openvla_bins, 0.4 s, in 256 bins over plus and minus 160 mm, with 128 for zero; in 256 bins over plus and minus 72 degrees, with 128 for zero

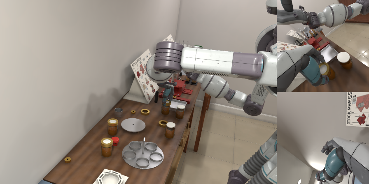R 251 -239 1621, -8 -34 -94, -98 -14 13, 81, tips 21 7 153, 34 108 154, 10 109 154. L 180 58 1683, -7 90 44, -46 36 -81, 50, tips 22 -22 153, 34 -92 154, 9 -91 154. Base. Camera 862, 7 -90 -43

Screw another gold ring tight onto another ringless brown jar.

128 128 128 128 128 128 173 128 128 128 128 128 128 128 128 128 128 128 129 125 168 147 74 128 128 128 128 128 128 128 128 128 128 128 128
